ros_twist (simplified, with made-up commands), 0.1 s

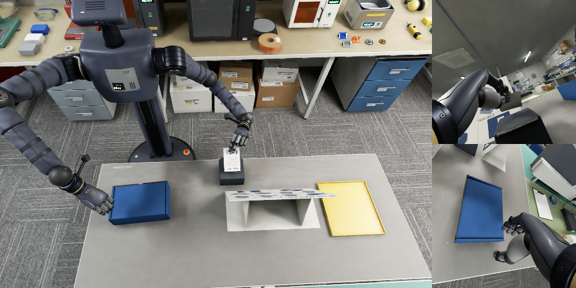R 571 -111 160, -7 -12 -99, 46 87 -14, 54, tips 15 12 124, 21 81 126, 4 81 125, -13 82 121, -28 84 109. L 365 458 146, 81 -45 -38, -41 3 -91, 0, tips 15 -40 125, 23 -49 125, 6 -52 124, -10 -43 56, -22 -42 51. Base. Camera 1018 316 1186, -55 6 -83, 10 99 0

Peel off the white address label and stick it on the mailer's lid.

right_twist: {linear: {x: 0.000, y: 0.000, z: 0.000}, angular: {x: 0.00, y: 0.00, z: 0.00}}
right_gripper: {position: 0.055}
right_thumb: {thumb_x: 0.000, thumb_y: 0.000, thumb_z: 0.000}
right_index: {index_x: 0.000, index_y: 0.000, index_z: 0.000}
right_middle: {middle_x: 0.000, middle_y: 0.000, middle_z: 0.000}
right_ring: {ring_x: 0.000, ring_y: 0.000, ring_z: 0.000}
right_little: {little_x: 0.000, little_y: 0.000, little_z: 0.000}
left_twist: {linear: {x: -0.003, y: -0.008, z: 0.021}, angular: {x: 0.00, y: 0.00, z: 0.00}}
left_gripper: {position: 0.000}
left_thumb: {thumb_x: 0.000, thumb_y: 0.000, thumb_z: 0.000}
left_index: {index_x: 0.000, index_y: 0.000, index_z: 0.000}
left_middle: {middle_x: 0.000, middle_y: 0.000, middle_z: 0.000}
left_ring: {ring_x: 0.000, ring_y: 0.000, ring_z: 0.000}
left_little: {little_x: 0.000, little_y: 0.000, little_z: 0.000}
cmd_vel: {linear: {x: 0.000, y: 0.000}, angular: {z: 0.00}}
